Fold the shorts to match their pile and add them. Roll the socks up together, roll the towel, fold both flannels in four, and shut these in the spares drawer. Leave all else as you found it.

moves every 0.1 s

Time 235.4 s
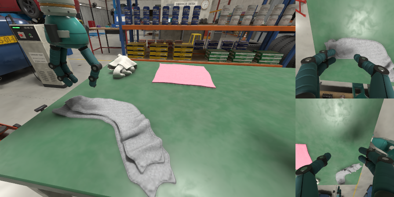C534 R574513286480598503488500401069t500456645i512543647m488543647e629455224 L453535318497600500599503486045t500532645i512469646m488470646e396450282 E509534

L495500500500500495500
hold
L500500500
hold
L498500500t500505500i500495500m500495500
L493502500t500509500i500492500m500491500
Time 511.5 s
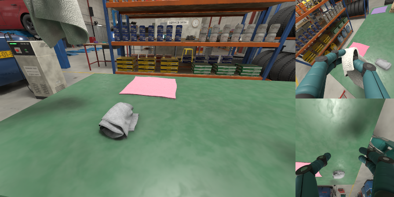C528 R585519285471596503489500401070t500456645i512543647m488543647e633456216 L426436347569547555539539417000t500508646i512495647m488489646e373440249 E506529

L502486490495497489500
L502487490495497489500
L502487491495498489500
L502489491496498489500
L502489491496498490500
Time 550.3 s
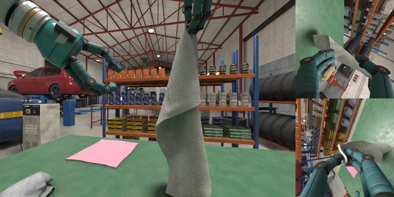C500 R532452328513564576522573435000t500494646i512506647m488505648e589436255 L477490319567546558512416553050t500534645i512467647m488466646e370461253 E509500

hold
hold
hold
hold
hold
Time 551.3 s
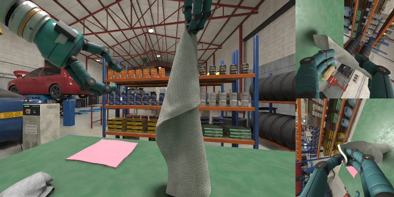C500 R532452328513564576522573435000t500494646i512506647m488505648e589436255 L477490319567546558512416553050t500534645i512467647m488466646e370461253 E509500

hold
hold
hold
hold
hold
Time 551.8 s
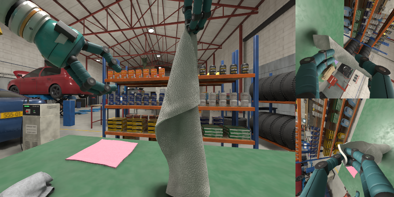C500 R532452328513564576522573435000t500494646i512506647m488505648e589436255 L477490319567546558512416553050t500534645i512467647m488466646e370461253 E509500

hold
hold
hold
hold
hold
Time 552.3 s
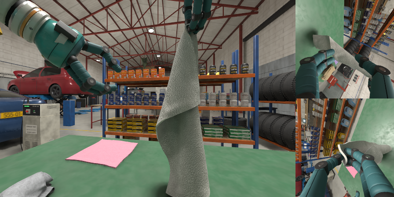C500 R532452328513564576522573435000t500494646i512506647m488505648e589436255 L477490319567546558512416553050t500534645i512467647m488466646e370461253 E509500

hold
hold
hold
hold
hold
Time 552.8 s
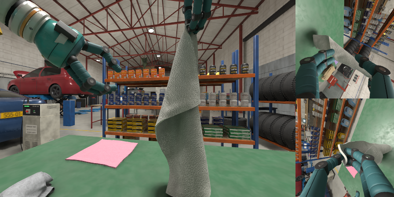C500 R532452328513564576522573435000t500494646i512506647m488505648e589436255 L477490319567546558512416553050t500534645i512467647m488466646e370461253 E509500

hold
hold
hold
hold
hold
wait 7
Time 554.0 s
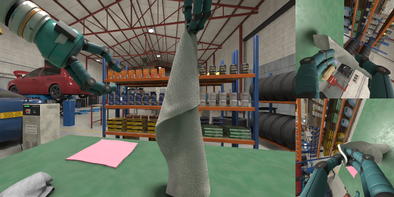C500 R532452328513564576522573435000t500494646i512506647m488505648e589436255 L477490319567546558512416553050t500534645i512467647m488466646e370461253 E509500

hold
hold
hold
hold
hold
hold
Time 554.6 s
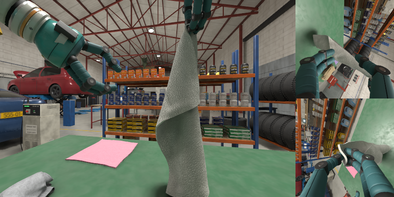C500 R532452328513564576522573435000t500494646i512506647m488505648e589436255 L477490319567546558512416553050t500534645i512467647m488466646e370461253 E509500

hold
hold
hold
hold
hold
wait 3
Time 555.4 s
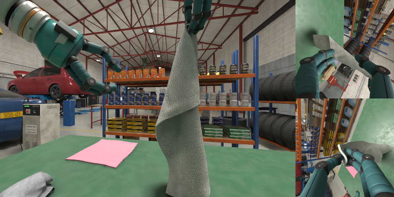C500 R532452328513564576522573435000t500494646i512506647m488505648e589436255 L477490319567546558512416553050t500534645i512467647m488466646e370461253 E509500

hold
hold
hold
hold
hold
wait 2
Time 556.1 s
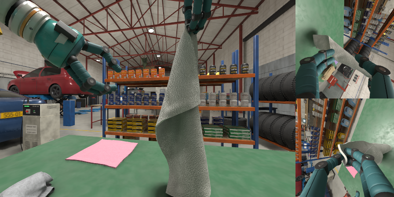C500 R532452328513564576522573435000t500494646i512506647m488505648e589436255 L477490319567546558512416553050t500534645i512467647m488466646e370461253 E509500

hold
hold
R500500500500501501500 L500500500500500499500
R499500501500502503500 L501501501499500498500
R498500502501504504500 L501502501498499497500
R497500503502506505500 L501503501497499496500
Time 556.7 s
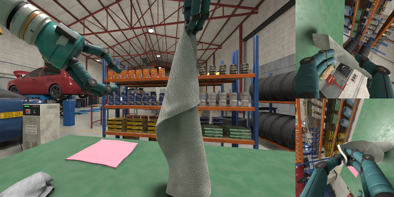C500 R531452329513564576515574435000t500494646i512506647m488505648e588436255 L477491320568545558508417555050t500534645i512467647m488466646e370461253 E509500

R497499503502506506500 L501503501497499496500
R497499503502507506500 L500503502497499496500
R498500503502507506500 L501502501497499495500
R497500503502507506500 L501502501497499495500
R497500503503507507500 L501503501496498496500
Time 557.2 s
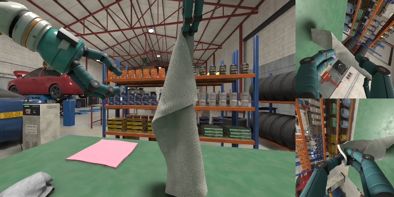C500 R529452331515562577498578437000t500494646i512506647m488505648e585436257 L478492320571542557500420560050t500534645i512467647m488466646e369462254 E509500

R497499504503507507500 L501504501496498495500
R497499504502508507500 L502504501496499495500
R496499503502508507500 L501504502496499495500
R496499503503508507500 L501503502496499494500
R497500504503508508500 L502503501496499494500
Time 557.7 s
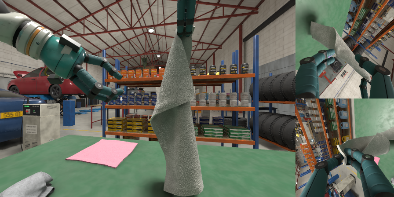C500 R528452333519561577478579443000t500494646i512506647m488505648e582437259 L478494321574539555490425566050t500534645i512467647m488466646e369464254 E509500

R497500504503508508500 L502504501496498495500e499502501
R496499504503509508500 L501504502496498495500e500501501
R496499504503509508500 L501503502496499494500
R496499504503509508500 L501503501495498494500
R496500504502509509500 L501504501495498494500
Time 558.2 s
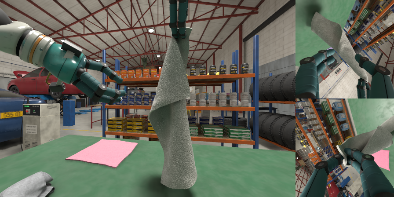C500 R526451335522560577456577453000t500494646i512506647m488505648e578437261 L479496322576536554480433572050t500534645i512467647m488466646e369466255 E509500

R496500504503509509500 L502504502496499494500
R496499505503509508500 L501504502496498494500
R496499505503509508500 L501504501495498494500
R496499504503509509500 L502504501495499493500
R496499504503509509500 L502504502496498493500
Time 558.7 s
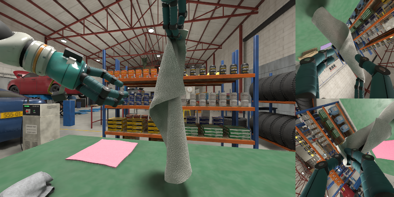C500 R524451338525560576437570466000t500494646i512506647m488505648e573438263 L480498323578531554470443576050t500534645i512467647m488466646e369471256 E509500

R496500504503509509500 L501505502496498494500
R496499504503510509500 L501504502495498494500
R496499505503510508500 L501504502495498494500
R495499504503509508500 L502504502495499494500
R496500504503509509500 L502504502496499494500
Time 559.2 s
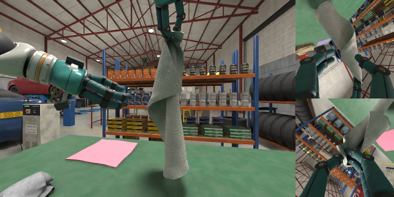C500 R522451340529560574421559483000t500494646i512506647m488505648e568439265 L481500324580527554462454580050t500534645i512467647m488466646e369477257 E509500

R497499505503509509500 L502504501496498494500
R497500505503509508500 L501504501495498494500
R496499504503509508500 L501504501495498494500e500511501
R496499504503509508500 L502504502496498494500e500513501
R496500504503509508500 L502504502496499494500e501516501
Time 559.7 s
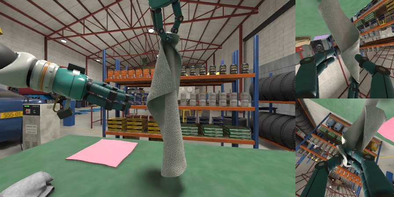C500 R520450343532561572411546501000t500494646i512506647m488505648e562440266 L482502325581522554454465582050t500534645i512467647m488466646e369484258 E509500

R496499504503509508500 L501503501496499494500e500517499
R496500504503508508500 L501504501496498494500
R497499504503508508500 L501503502496498494500
R497499504503508508500 L501504502496498494500
R496499504503508508500 L502504502496498494500
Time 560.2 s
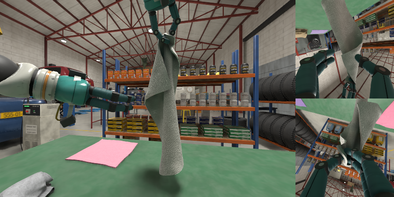C500 R518450345534562570407531518000t500494646i512506647m488505648e557440267 L483504326582517555449478583050t500534645i512467647m488466646e369494258 E509500

R496499504502508508500 L502503501496499495500
R497499504502508507500 L501503501496499495500
R497499503503508507500 L501503501496499495500
R497500503503507507500 L501504501497498495500
R497499503503507506500 L501503501497498495500e503520498
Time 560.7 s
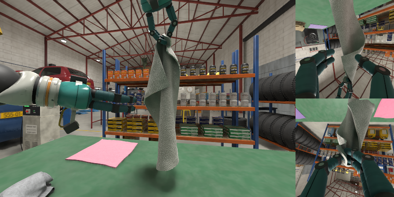C500 R516450347536564568407517533000t500494646i512506647m488505648e551441267 L483506326582513556445489583050t500534645i512467647m488466646e370502257 E509500

R497499504502507506500 L501503501496499495500
R497499503502506506500 L501503502497499496500
R498498502502506506500 L501502502497499496500
R498500503502506506500 L501503501497499496500
R497500503502505505500 L501502500498499497500
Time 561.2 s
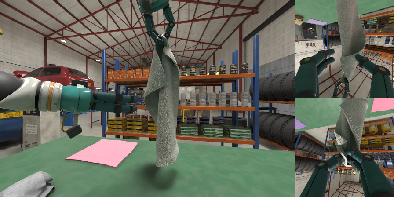C500 R515449349536566566410505544000t500494646i512506647m488505648e546441267 L484507327582510557443498582050t500534645i512467647m488466646e372508256 E509500

R498500502501503503500 L501501500499499498500
hold
L500500500
hold
hold
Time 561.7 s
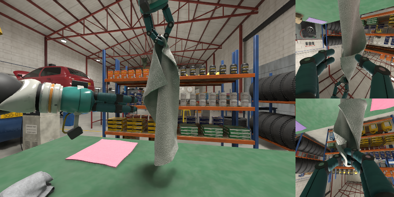C500 R514449349536566566411504545000t500494646i512506647m488505648e545441267 L484507327581510557442500582050t500534645i512467647m488466646e372511256 E509500

hold
hold
hold
hold
hold
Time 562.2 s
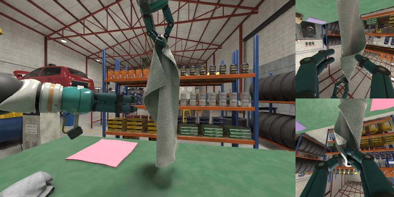C500 R514449349536566566411504545000t500494646i512506647m488505648e545441267 L484507327581510557442500582050t500534645i512467647m488466646e372510256 E509500

hold
hold
hold
hold
hold
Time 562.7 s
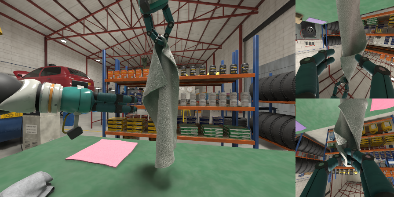C500 R514449349536566566411504545000t500494646i512506647m488505648e545441267 L484507327581510557442500582050t500534645i512467647m488466646e372510256 E509500

hold
hold
hold
hold
hold
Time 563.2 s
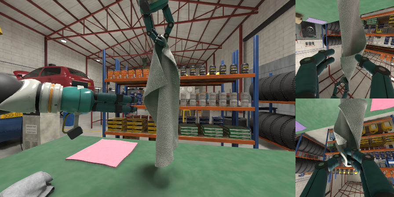C500 R514449349536566566411504545000t500494646i512506647m488505648e545441267 L484507327581510557442500582050t500534645i512467647m488466646e372510256 E509500

hold
hold
hold
hold
hold
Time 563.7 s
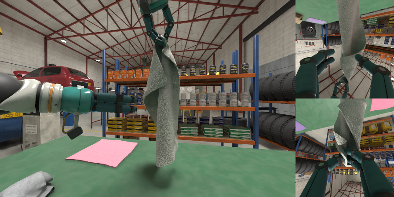C500 R514449349536566566411504545000t500494646i512506647m488505648e545441267 L484507327581510557442500582050t500534645i512467647m488466646e372510256 E509500

hold
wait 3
L505497501498498501500
L509493502497495502500
L511490502498494502500
L512489502498493502500
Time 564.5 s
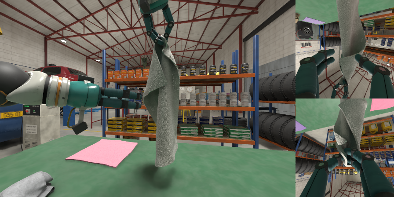C500 R514449349536566566411504545000t500494646i512506647m488505648e545441267 L487505328578513562438501578050t500534645i512467647m488466646e376514260 E509500

L513488503497492502500
L513488503497492502500
L514488503496492503500
L515487504496491503500
L515486504497491503500
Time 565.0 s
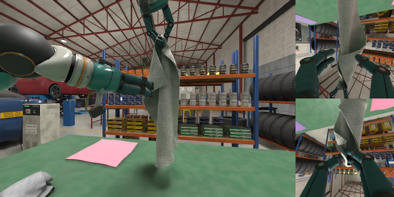C500 R514449349536566566411504545000t500494646i512506647m488505648e545441267 L495498330566521572426502567050t500534645i512467647m488466646e390518271 E509500

L516487503496491503500
L516487503496491503500
L516486503496491502500
L515487504496491503500
L515487504497491503500
